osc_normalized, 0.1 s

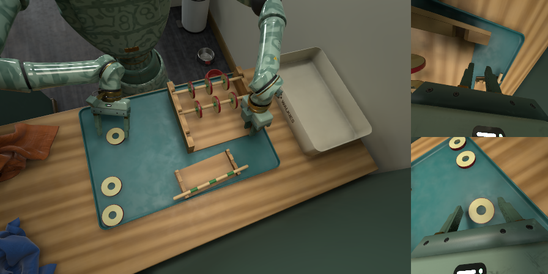R 527 -143 840, 65 -28 -71, -39 -92 0, 80. L 673 312 889, 26 1 -96, 96 4 26, 25. Base. Camera 843 -2 1527, -28 22 -93, 34 93 12

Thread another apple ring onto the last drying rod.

[0.000, 0.000, 0.000, 0.000, 0.000, 0.000, -0.45, 0.124, -0.077, -0.029, 0.001, -0.075, 0.012, 0.54, 0.000, 0.000, 0.000]
